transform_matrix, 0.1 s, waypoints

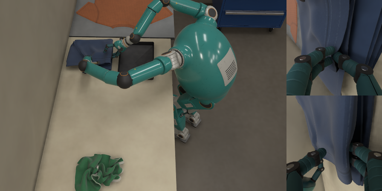R 534 295 74, 64 48 -60, -51 -32 -80, 29, tips 0 -23 145, 12 22 147, -12 22 147. L 590 418 66, 45 -59 -67, -42 53 -74, 0, tips 0 6 147, 12 -6 147, -12 -9 148. Base. Camera -518 1363 1651, 34 -47 -81, -82 -58 0
right matrix: 0.574 -0.507 0.644 0.534 -0.819 -0.323 0.475 0.295 -0.033 -0.799 -0.600 0.074; gripper: 0.029; thumb: 0.000 -0.023 0.145; index: 0.012 0.022 0.147; middle: -0.012 0.022 0.147
left matrix: -0.789 -0.416 0.452 0.590 -0.614 0.529 -0.586 0.418 0.004 -0.740 -0.673 0.066; gripper: 0.000; thumb: 0.000 0.006 0.147; index: 0.012 -0.006 0.147; middle: -0.012 -0.009 0.148
base: 0.000 0.000 0.000

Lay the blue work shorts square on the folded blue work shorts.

right matrix: 0.574 -0.507 0.643 0.535 -0.818 -0.316 0.481 0.296 -0.041 -0.802 -0.596 0.075; gripper: 0.030; thumb: 0.000 -0.024 0.145; index: 0.012 0.022 0.146; middle: -0.012 0.022 0.146
left matrix: -0.789 -0.415 0.452 0.590 -0.614 0.529 -0.586 0.418 0.004 -0.740 -0.672 0.067; thumb: 0.000 -0.008 0.140; index: 0.012 0.002 0.143; middle: -0.012 0.002 0.143
